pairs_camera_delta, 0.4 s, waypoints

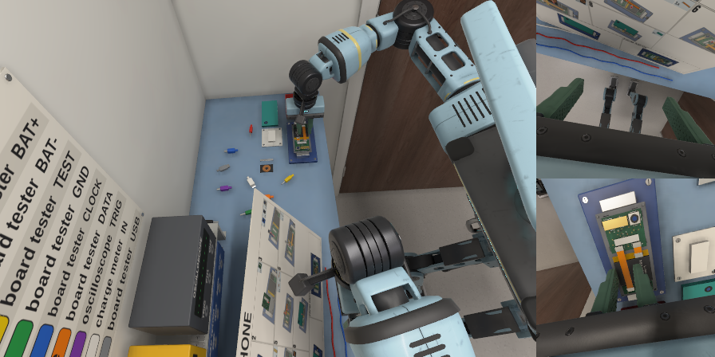R 119 -161 990, 9 54 84, -100 5 7, 22. L 138 201 549, 9 54 83, -5 -83 55, 110. Base. Camera 796, -9 -54 -83

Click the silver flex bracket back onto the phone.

R: position x=-37 y=+13 z=-25 rotation rx=-0.3 ry=-0.3 rz=+0.2 grip=+33 | L: position x=+0 y=+0 z=+0 | base forward=+0 left=+0 turn_left=+0.0
